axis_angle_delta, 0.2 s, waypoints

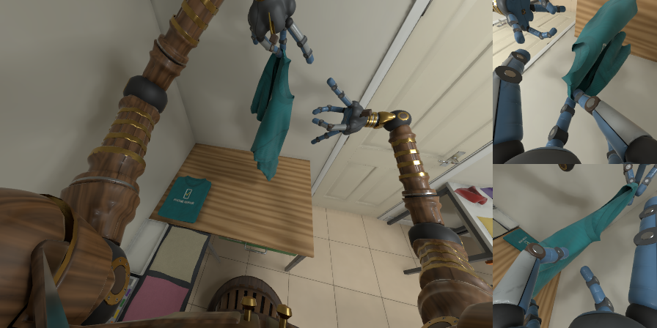R 765 -168 1470, 9 99 -10, 100 -9 3, 40, tips 0 -30 179, 145 0 159, 0 30 179, -143 0 160. L 794 20 1696, 53 -31 -79, -63 47 -61, 0, tips 0 9 183, 115 0 177, 0 -9 184, -115 0 177. Base. Head 11 49. Camera 117 12 1865, 64 12 -76, 18 -98 0

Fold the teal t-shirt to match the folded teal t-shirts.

right position: 1.6 2.5 0.5; rotation: 0.06 0.18 0.98 6.1; gripper: 4.0; thumb: 0.0 0.1 0.0; index: 0.2 0.0 -0.1; middle: 0.0 0.0 0.0; ring: -0.4 0.0 -0.3
left position: 0.0 0.0 0.1; thumb: 0.0 -2.4 -1.4; index: 0.0 0.0 0.0; middle: 0.0 3.2 -1.9; ring: 0.0 0.0 0.0
base: 0.0 0.0 0.0
